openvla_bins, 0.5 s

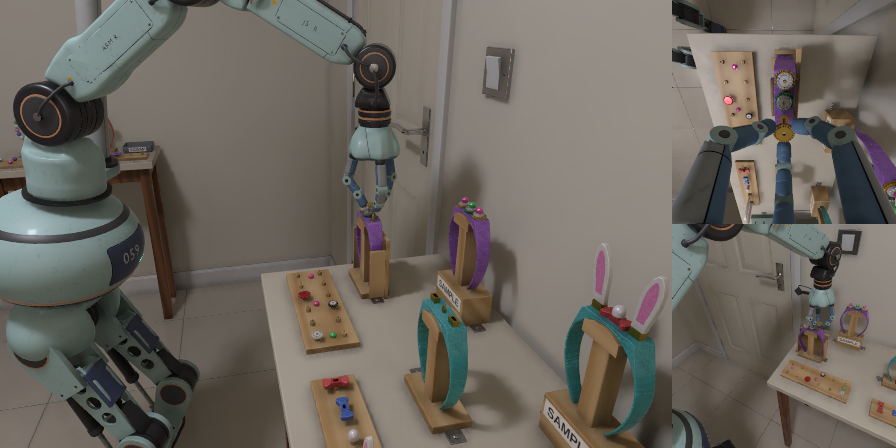R 72 -43 949, 1 92 39, 96 10 -27, 22, tips 0 -19 146, 17 9 146, -16 9 146. Base. Camera 526, -1 -92 -39

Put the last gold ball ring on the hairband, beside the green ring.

128 136 131 128 128 128 12 128 128 128 128 129 128 128 128 128 128 128 128
